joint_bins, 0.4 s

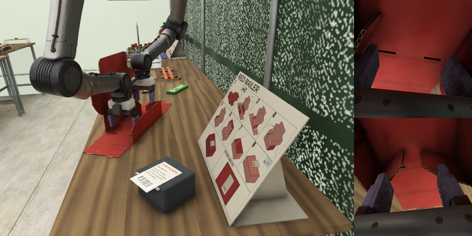R joints 35 30 -108 111 26 -73 -10, 189 -91 885, -1 2 -100, 95 32 0, 67. L joints -5 29 -69 106 5 -78 0, 128 97 846, 0 0 -100, -94 -33 0, 94. Torso joints 603. Base. Camera -653 741 1277, 57 -72 -39, -80 -60 -4

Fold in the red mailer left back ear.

128 128 128 128 128 128 128 187 133 122 130 123 132 125 125 254 128 128 128 128
